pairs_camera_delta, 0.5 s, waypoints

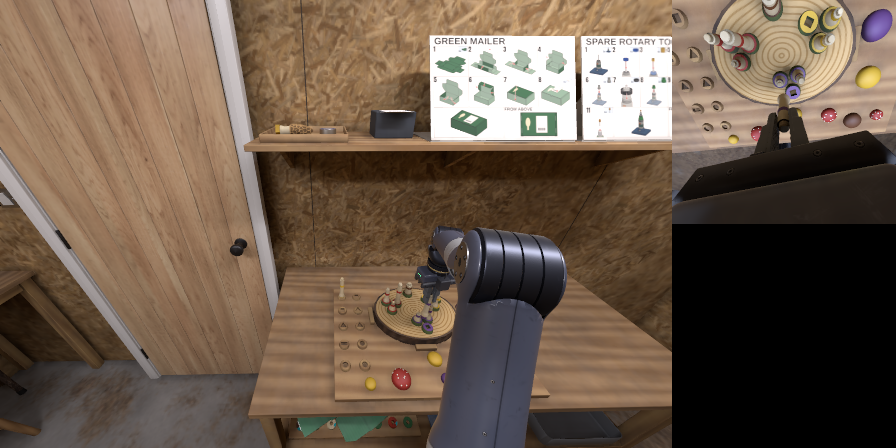R 299 238 718, -1 87 49, 98 -8 16, 16. Base. Camera 760, 0 -87 -49

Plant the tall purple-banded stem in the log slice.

position x=+20 y=+32 z=+10 rotation rx=-0.1 ry=-0.3 rz=-0.8 grip=-16 | base forward=+0 left=+0 turn_left=+0.0
